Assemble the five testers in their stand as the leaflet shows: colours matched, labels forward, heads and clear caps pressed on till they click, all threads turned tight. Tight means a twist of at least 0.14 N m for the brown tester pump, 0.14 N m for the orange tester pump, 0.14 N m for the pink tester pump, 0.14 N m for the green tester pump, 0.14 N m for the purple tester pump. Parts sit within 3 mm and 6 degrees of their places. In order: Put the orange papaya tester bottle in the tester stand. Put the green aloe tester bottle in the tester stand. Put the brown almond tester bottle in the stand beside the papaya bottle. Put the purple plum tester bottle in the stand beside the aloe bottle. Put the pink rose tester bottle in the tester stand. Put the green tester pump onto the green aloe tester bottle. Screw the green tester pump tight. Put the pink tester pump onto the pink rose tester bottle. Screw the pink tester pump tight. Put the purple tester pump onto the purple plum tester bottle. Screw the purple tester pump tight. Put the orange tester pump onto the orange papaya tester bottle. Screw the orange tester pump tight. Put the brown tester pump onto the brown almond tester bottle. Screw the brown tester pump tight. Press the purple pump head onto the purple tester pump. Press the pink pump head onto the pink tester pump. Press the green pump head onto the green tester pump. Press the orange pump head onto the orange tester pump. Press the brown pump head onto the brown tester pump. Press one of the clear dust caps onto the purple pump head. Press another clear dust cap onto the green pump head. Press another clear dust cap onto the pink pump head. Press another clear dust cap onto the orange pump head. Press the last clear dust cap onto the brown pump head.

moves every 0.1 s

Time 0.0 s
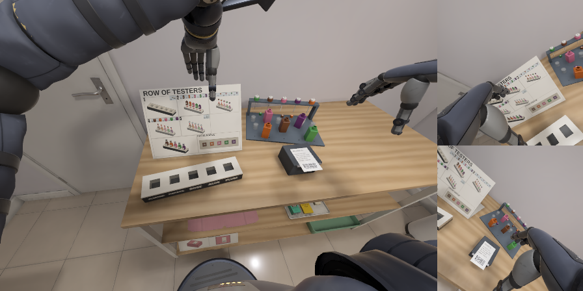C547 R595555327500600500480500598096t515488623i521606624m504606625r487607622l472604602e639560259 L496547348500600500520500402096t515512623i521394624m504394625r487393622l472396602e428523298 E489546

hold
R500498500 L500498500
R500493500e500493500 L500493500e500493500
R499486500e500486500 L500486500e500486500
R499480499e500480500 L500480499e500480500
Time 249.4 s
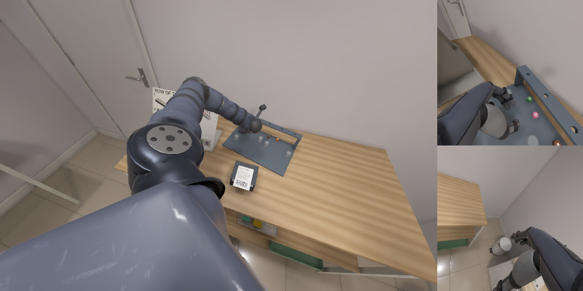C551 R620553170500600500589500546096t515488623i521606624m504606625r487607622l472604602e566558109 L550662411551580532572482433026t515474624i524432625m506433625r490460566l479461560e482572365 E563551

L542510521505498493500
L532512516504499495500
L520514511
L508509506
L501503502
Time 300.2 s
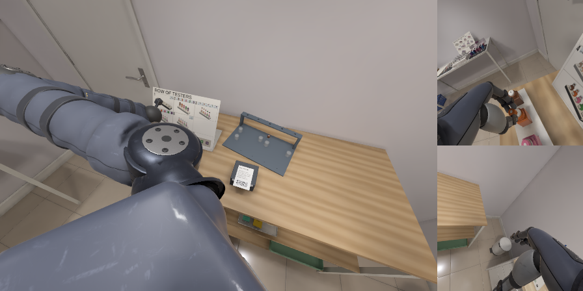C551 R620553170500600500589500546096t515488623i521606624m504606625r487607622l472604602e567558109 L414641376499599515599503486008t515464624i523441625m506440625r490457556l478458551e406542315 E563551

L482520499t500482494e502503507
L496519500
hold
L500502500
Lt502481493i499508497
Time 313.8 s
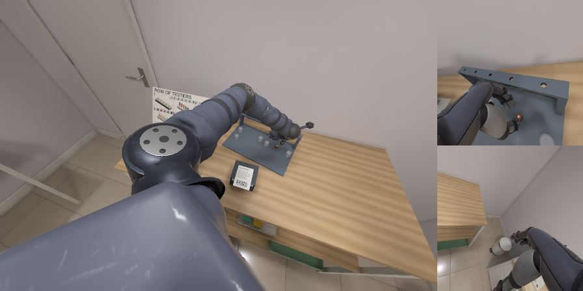C551 R620553170500600500589500546096t515488623i521606624m504606625r487607622l472604602e567558109 L590666393521598502519498402024t516472623i524432625m506433625r490460565l479461559e519572356 E563551

L499513502502512509500t499502501i500499501m500499501r500500501l500500501
L500511500501505504500t500497500i500503500m500502500l501500500
Lt501492498i499506499m500506498r500500497l501499498
L500501500t500503501i500499500m500499500r500500501l500500501
L499500500500500500500i500498501m500498501r500500501l500500501
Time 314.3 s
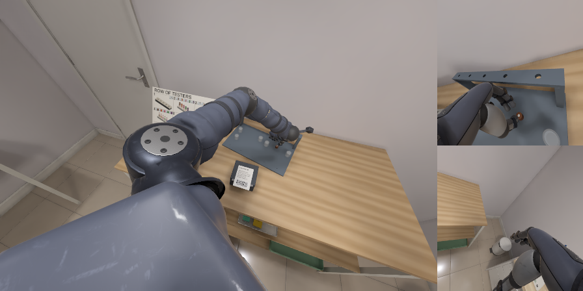C551 R620553170500600500589500546096t515488623i521606624m504606625r487607622l472604602e567558109 L589670393516599502512500401018t516468623i523435625m506435624r490460565l479461559e521574354 E563551

hold
L500501500
L501509500
L502518499
L503521499
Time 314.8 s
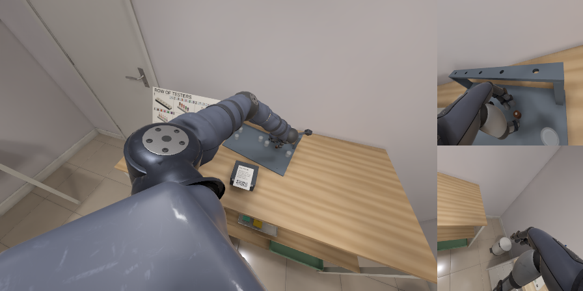C551 R620553170500600500589500546096t515488623i521606624m504606625r487607622l472604602e567558109 L590674393515599502512500401026t515474625i523433626m506433625r490460566l479461560e522577352 E563551

L503519500
L502511500
L500504500
hold
hold
L500501500t500494500i500505500m500504500
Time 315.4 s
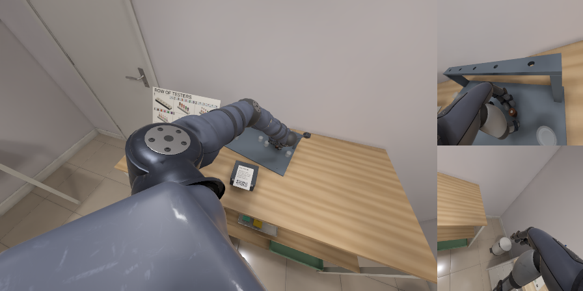C551 R620553170500600500589500546096t515488623i521606624m504606625r487607622l472604602e567558109 L590679393516599502512500401026t515474625i523433626m506433625r490460566l479461560e525582349 E563551

Li500506500
Lt500494500i500506500m500505500
Lt500495500i500507500m500504501
Lt500495500i500506500m500504501
Lt500495499i500507499m500505500
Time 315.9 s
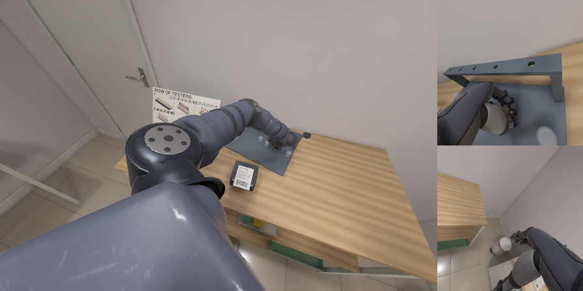C551 R620553170500600500589500546096t515488623i521606624m504606625r487607622l472604602e567558109 L590678393515599502512500401013t515467625i524440626m506439625r490460566l479461560e525582349 E563551

Lt500500499i500502499m500506499
Lt501491497i499505498m500503498r500500499l500500499
Lt502483494i498508497m500505497r500500497l500500497
Lt503476491i498510496m499507496l501500497
L499499500t502478492r500500497
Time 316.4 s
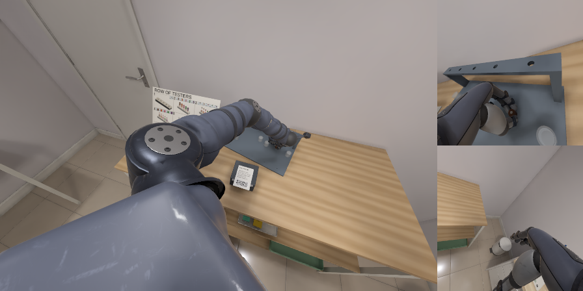C551 R620553170500600500589500546096t515488623i521606624m504606625r487607622l472604602e567558109 L590679393515599502512500401008t515465624i524443626m506441625r490460564l479461557e525582349 E563551

L497489500i498511496m499509496r500500497l501499497e497488507
L493477500500499500500t503481493
L480469499500497500500r500500497
L464470498500494500500r500500497l500500498
L452478497500491500500
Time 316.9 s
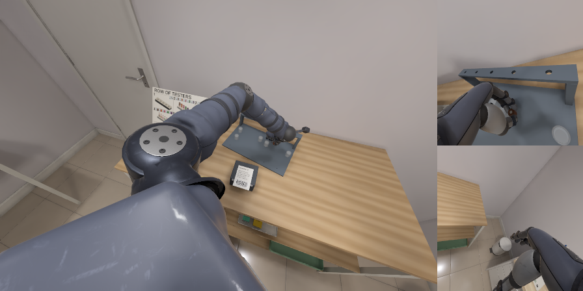C551 R620553170500600500589500546096t515488623i521606624m504606625r487607622l472604602e566558109 L584669392515599503515500401007t514464624i524444625m506441625r490460560l479460554e515570358 E563551

L446487497500489500500r500499497l500500498
L444492497500488501500
L444492496500488501500
L444492496499488500500r499499499l500499499e455495510
L444492496499488500500e454497507
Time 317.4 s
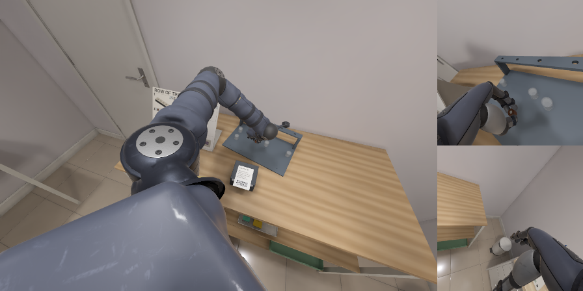C551 R620553170500600500589500546096t515488623i521606624m504606625r487607622l472604602e567558109 L553662390514599506536501407007t514464624i524444625m506441625r490459557l479460552e493564365 E563551

L443492497500488501500
L444492497500488501500r500499499l500499499
L445493497500488501500
L445492496500488500500
L445492496500489500500
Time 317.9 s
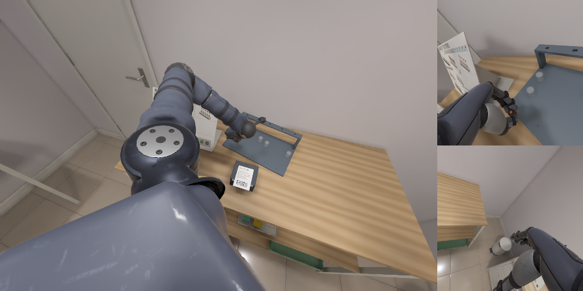C551 R620553170500600500589500546096t515488623i521606624m504606625r487607622l472604602e567558109 L523658388512599510556501417007t514464624i524444625m506441625r490458556l478458551e469561365 E563551

L445493496500489501500
L444493496500488501500
L444492497500488501500
L445492497500488500500
L445492496499488500500
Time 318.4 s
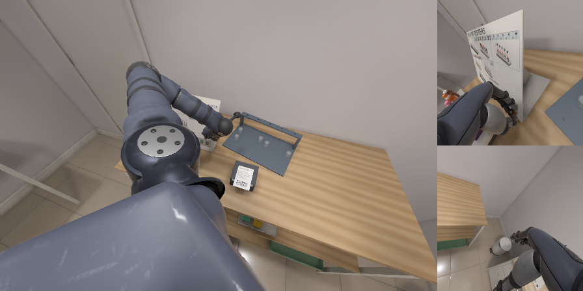C551 R620553170500600500589500546096t515488623i521606624m504606625r487607622l472604602e567558109 L494654386509599512572502431007t514464624i524444625m506441625r490458556l478458551e445558358 E563551

L445492496499489501500
L445492496500489501500
L445492497500488501500e462491472
L445492496500488501500e464492469
L445492496500488500500
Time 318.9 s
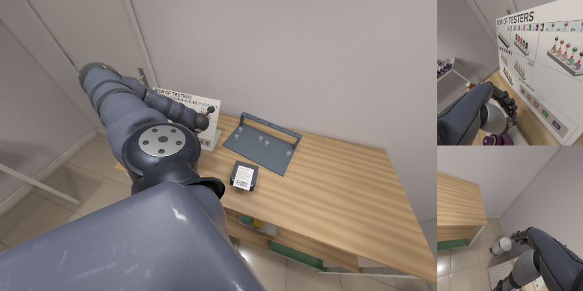C551 R620553170500600500589500546096t515488623i521606624m504606625r487607622l472604602e567558109 L464649384506599513585502448007t514464624i524444625m506441625r490458556l478458551e424553344 E563551

L445492497500488500500
L445492496500489501500e474488468
L445492496500489501500e477490468
L445492497500488501500e481488471
L445492497500488501500e484489472
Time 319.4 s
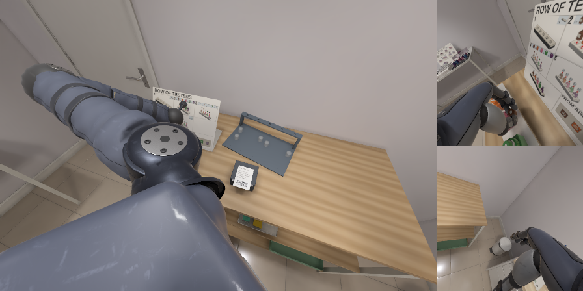C551 R620553170500600500589500546096t515488623i521606624m504606625r487607622l472604602e567558109 L435645382502599514594502467007t514464624i524444625m506441625r490458556l478458551e411547327 E563551

L444492496500488501500e487490474
L445491497500489500500e489491475
L445491497500489500500t504481493i497511495r500499500e491491478
L445493496500488501500e493494482
L447500496500488501500e495500488
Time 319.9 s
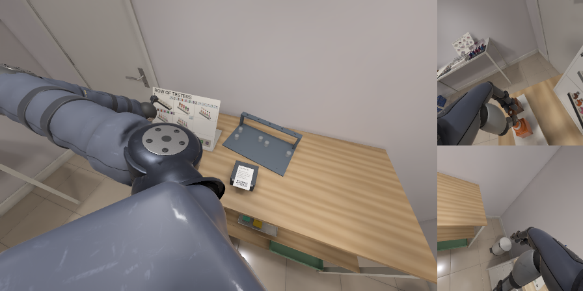C551 R620553170500600500589500546096t515488623i521606624m504606625r487607622l472604602e567558109 L408641380499599514599503486007t515465624i524444625m506441625r490457556l478458551e405542314 E563551

L453508497500490500500e497504494
L471516499500494500500e499509501
L489521500e501513507
L499515501
L501506500
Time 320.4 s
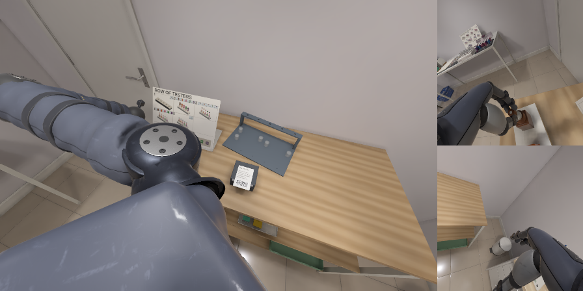C551 R620553170500600500589500546096t515488623i521606624m504606625r487607622l472604602e567558109 L392647379498599514600503498007t515465624i524444625m506441625r490457556l478458551e405546315 E563551

hold
hold
hold
hold
L500501502498500501500
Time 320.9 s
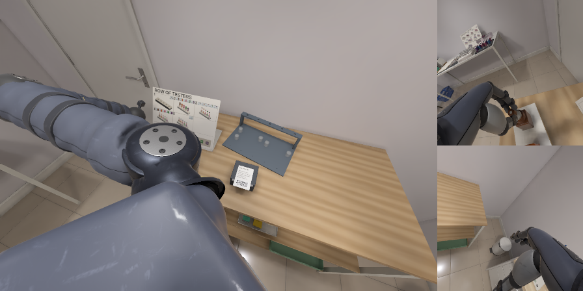C551 R620553170500600500589500546096t515488623i521606624m504606625r487607622l472604602e567558109 L392648379497599514600503498007t515465624i524444625m506441625r490457556l478458551e405547315 E563551

L499503502497500502500
L499504502
L499505501499500500500
L500503500
hold
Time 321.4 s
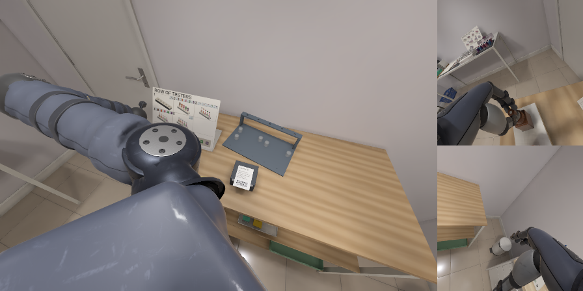C551 R620553170500600500589500546096t515488623i521606624m504606625r487607622l472604602e567558109 L391649380496599511600505498007t515465624i524444625m506441625r490457556l478458551e406547318 E563551

hold
hold
L500505500
L500508500
L501510500
L500511500
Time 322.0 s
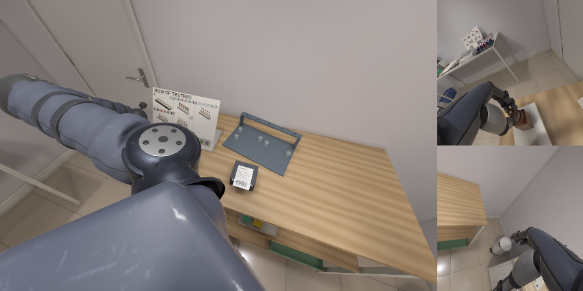C551 R620554170500600500589500546096t515488623i521606624m504606625r487607622l472604602e566558109 L391651380495599511600505497007t515465624i524444625m506441624r490457556l478458551e406548319 E563551

L500511500
L500507501
L500503500
L500500500
L500497501e498500496
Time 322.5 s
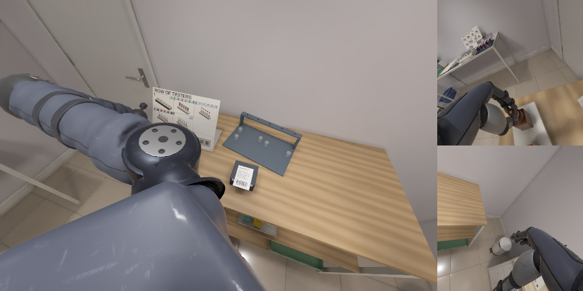C551 R620553170500600500589500546096t515488623i521606624m504606625r487607622l472604602e567558109 L391651380496599511600505497007t515464624i524444625m506441624r490457556l478458551e406548319 E563551

L500495500
hold
L500498499
hold
hold
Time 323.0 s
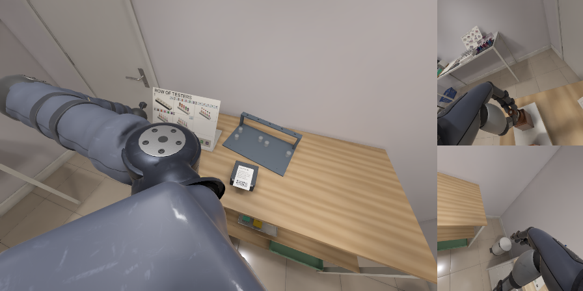C551 R620554170500600500589500546096t515488623i521606624m504606625r487607622l472604602e567558109 L391650380496599511600504497007t515464624i524444625m506441625r490457556l478458551e406548317 E563551

hold
L500503500
L500505500
hold
hold
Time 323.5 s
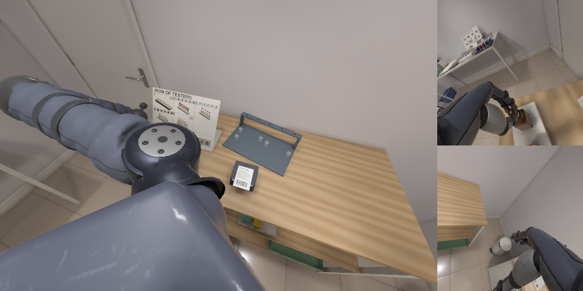C551 R620554170500600500589500546096t515488623i521606624m504606625r487607622l472604602e567558109 L391651380496599511600504497007t515464624i524444625m506441625r490457556l478458551e406549318 E563551

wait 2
Lt501490497i498506498m500504498
Lt500499500i500500501m500500501
L500500500t500502500i500498500m500498500
L500497500t500503500i500498500m500497500
L500488500t500503499i500497499m500496499
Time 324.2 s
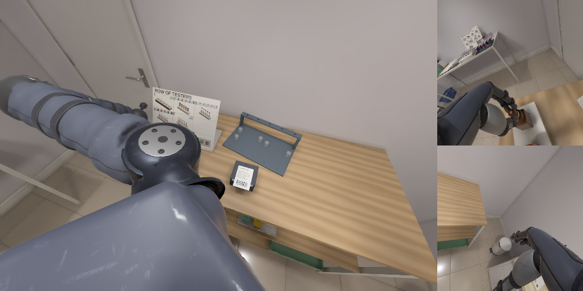C551 R620554170500600500589500546096t515488623i521606624m504606625r487607622l472604602e567558109 L391651380496599511600504497012t515467624i524442625m505439625r490457556l478458551e406548318 E563551

L500479500t500506500i500491500m500493500r500501502l500501501
L501483499m500495500r500503503l501503503
L501493499r500501505l500501504
L501499500m501500500r500501503l500501503
Lr500500502l500500506
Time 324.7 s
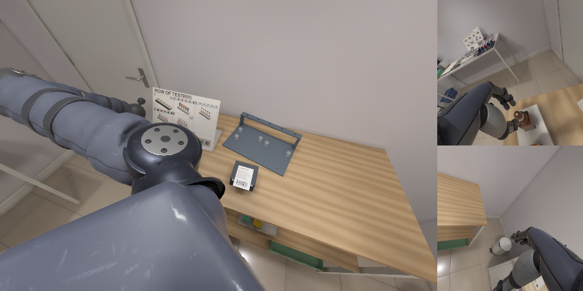C551 R620554170500600500589500546096t515488623i521606624m504606625r487607622l472604602e566558109 L392645380496599511600505497025t515473624i524433625m506433625r490459560l478460554e406544316 E563551

Lt500501500r500499504
Lr500500504
L509493498500503500500t500508500i500493500m500493500e499497496
L525481496499507500500e498487490
L541477494499512500500r500501501e499485491
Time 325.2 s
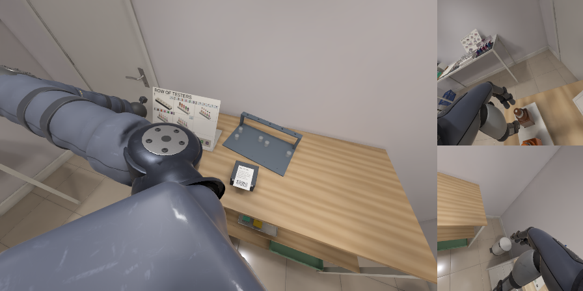C551 R620553170500600500589500546096t515488623i521606624m504606625r487607622l472604602e567558109 L395643379496599510600504494032t514477624i524430625m507430625r490459564l478460559e406542314 E563551

L550483493499514500500r500501501e501487497
L555491494498515499500r500501501e503492504
L556494495498516499500e504496508
L555494496498516500500e506498512
L555494498498515500500e507501517
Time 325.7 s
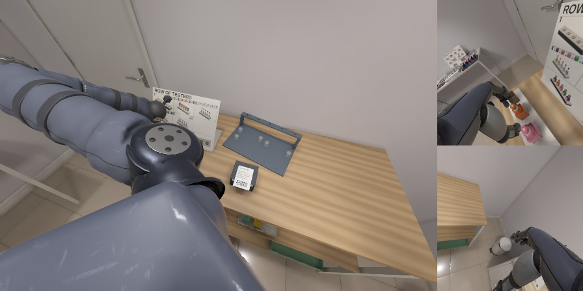C551 R620553170500600500589500546096t515488623i521606624m504606625r487607622l472604602e567558109 L425635376499600508594504465040t514481624i524426625m506426625r490460566l478460559e407538316 E563551

L556494501498515500500e509506521
L556494504499514499500
L556495508499513500500
L555495511498512500500e519511533
L554495515498512500500e520515532
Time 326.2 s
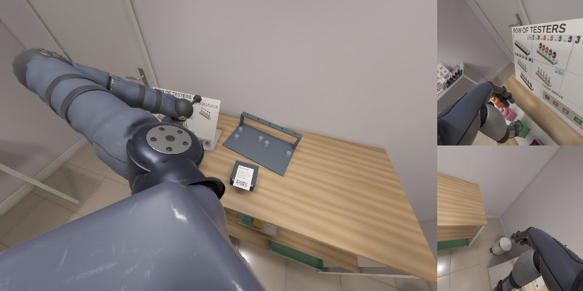C551 R620553170500600500589500546096t515488623i521606624m504606625r487607622l472604602e567558109 L455632379501600505582503443040t514481624i524426625m506426625r490460566l478460559e414542331 E563551

L553495518499511500500e523517532
L553495520499510500500
L552495522499510500500
L551496523499510500500
L551496523499510500500
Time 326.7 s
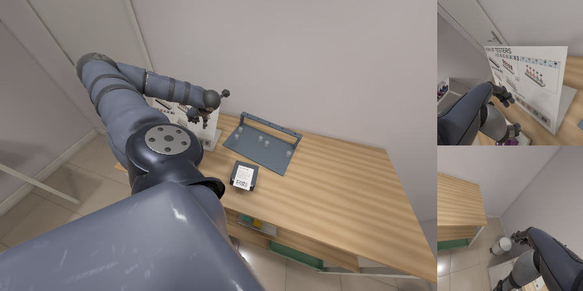C551 R620553170500600500589500546096t515488623i521606624m504606625r487607622l472604602e567558109 L482629390501600503570501428040t514481624i524426625m506426625r490460566l478460559e429549348 E563551

L551496523500509500500
L551496523500509500500
L551496523499510500500
L552496523499510500500
L551499523500509500500
